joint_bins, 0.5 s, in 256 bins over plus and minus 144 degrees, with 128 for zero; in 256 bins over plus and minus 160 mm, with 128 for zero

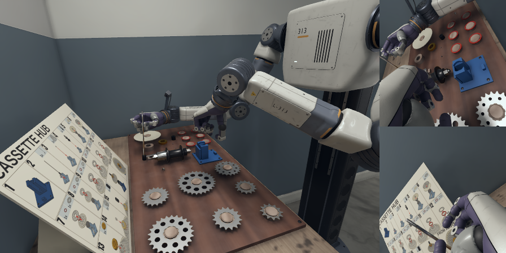R joints 20 12 14 70 97 -49 -2, 676 -244 969, 35 94 -1, 93 -35 8, 10, tips 17 29 106, 18 64 108, 6 43 74, -10 40 66, -21 39 60. L joints 44 17 -44 97 63 -83 -27, 507 -12 962, -1 0 -100, -16 99 0, 10, tips 17 -29 106, 18 -65 107, 6 -43 75, -10 -40 66, -22 -39 60. Torso joints 756. Base. Camera 790 477 1210, -37 -87 -34, -91 40 -5

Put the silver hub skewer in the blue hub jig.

128 128 127 128 128 129 128 26 128 128 128 128 128 128 128 128 128 128 128 128 128 128 128 128 128 128 128 128 128 128 27 128 128 128 128 128 128 128 128 128 128 128 128 128 128 128 128 128 128 128
